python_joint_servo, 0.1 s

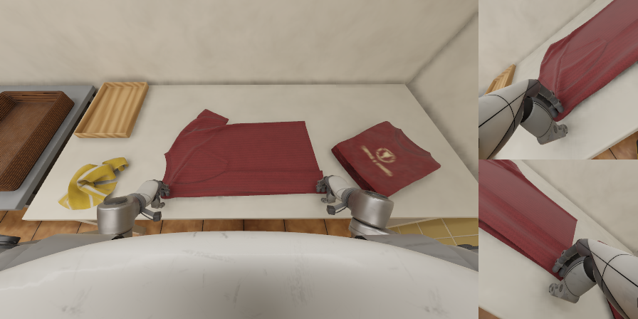R joints -17 68 -46 137 -9 -58 75, 332 -328 20, -3 0 -100, 100 1 -3, 23, tips 15 32 134, 25 71 136, 6 71 135, -11 71 131. L joints -2 73 -68 139 -19 -63 91, 314 295 20, -3 0 -100, -100 1 3, 25, tips 15 -31 134, 25 -72 136, 6 -71 136, -11 -70 131. Torso joints 794. Base. Head 0 60. Camera 118 0 676, 49 0 -87, 0 -100 0
right.servo_j([-0.291, 1.178, -0.796, 2.384, -0.161, -1.006, 1.307])
right.gripper.move(0.023)
right.move_thumb(0.015, 0.032, 0.134)
right.move_index(0.025, 0.071, 0.136)
right.move_middle(0.006, 0.071, 0.135)
right.move_ring(-0.011, 0.071, 0.131)
left.servo_j([-0.041, 1.270, -1.193, 2.418, -0.328, -1.101, 1.592])
left.gripper.move(0.025)
left.move_thumb(0.015, -0.031, 0.134)
left.move_index(0.025, -0.072, 0.136)
left.move_middle(0.006, -0.071, 0.136)
left.move_ring(-0.011, -0.070, 0.131)
torso.move(0.794)
base.move(0.000, 0.000, 0.000)
head.move(0.001, 1.052)

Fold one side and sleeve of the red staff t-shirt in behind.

right.servo_j([-0.301, 1.180, -0.798, 2.386, -0.162, -1.008, 1.307])
right.gripper.move(0.022)
right.move_index(0.025, 0.070, 0.136)
right.move_middle(0.006, 0.070, 0.135)
right.move_ring(-0.011, 0.070, 0.131)
left.servo_j([-0.049, 1.274, -1.196, 2.419, -0.329, -1.102, 1.592])
left.gripper.move(0.023)
left.move_thumb(0.016, -0.030, 0.134)
left.move_index(0.025, -0.069, 0.135)
left.move_middle(0.006, -0.070, 0.136)
head.move(0.000, 1.052)
